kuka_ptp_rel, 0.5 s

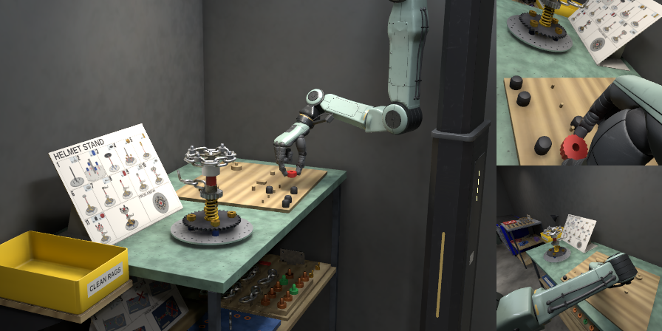R joints 16 -7 105 39 -90 -63, 426 50 80, -12 13 -98, 60 80 3, 16, tips 19 31 148, 21 79 150, 8 52 84, -13 49 75. Torso joints 837. Camera -607 2163 763, 48 -84 -27, -87 -49 0

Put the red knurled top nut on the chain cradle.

PTP_REL {A1 -16.50, A2 4.87, A3 6.17, A4 -0.01, A5 -6.78, A6 8.49}
GRIP(1.1)
SET_middle({middle_x 0.1, middle_y 0.6, middle_z -5.0})
SET_ring({ring_x 0.0, ring_y 1.3, ring_z -4.2})
